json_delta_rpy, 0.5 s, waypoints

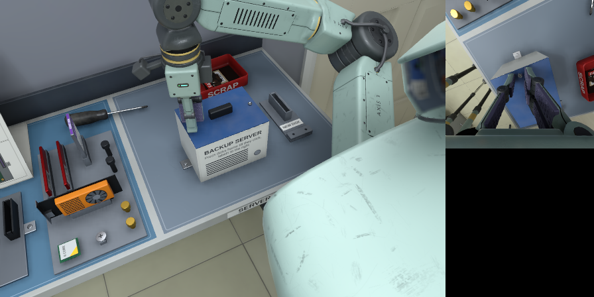R 572 122 133, 0 0 -100, 92 -38 0, 18. Camera 104 249 611, 60 -24 -77, -42 -91 -4

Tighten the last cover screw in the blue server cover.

{"arm": {"position": {"x": -2.9, "y": 3.0, "z": -0.8}, "rotation": {"roll": -0.1, "pitch": -0.1, "yaw": -46.9}, "grip": 0.00}}
